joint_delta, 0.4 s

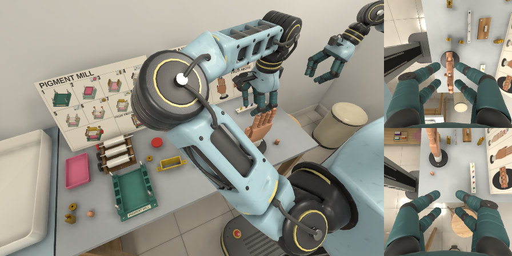R joints 89 80 -72 115 -59 87 -140, 404 -242 237, 1 50 -87, 100 -2 0, 26, tips 18 -21 131, 19 21 131, -19 21 131, -19 -21 131. L joints 134 32 -106 114 -52 85 69, 354 70 265, -2 1 -100, 99 -10 -2, 26, tips 19 21 131, 19 -21 131, -19 -22 131, -19 21 131. Torso joints 668. Base. Camera 60 401 676, 57 -23 -79, -41 -91 -3

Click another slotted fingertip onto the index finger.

R501500500500500502501500t500500500i500500500m500500500r500500500 L504751431627402554359499t500500500i500500500m500500500r500500501 B500500500
